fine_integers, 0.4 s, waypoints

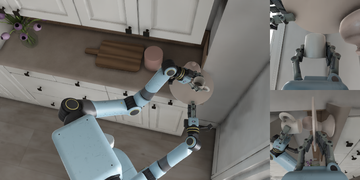R 643 -7 985, 59 81 0, 0 0 -100, 11. L 706 36 1084, 62 -45 -64, 59 81 0, 63. Camera 128 -356 2261, 20 41 -89, 85 -52 -5
64251,-708,98472,-15174,4951,-4940,1098,70602,3566,108411,7058,21772,-3250,6271

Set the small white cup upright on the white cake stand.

64271,-707,98483,-15186,4941,-4916,0,71506,1869,103953,7871,21598,-3591,5322
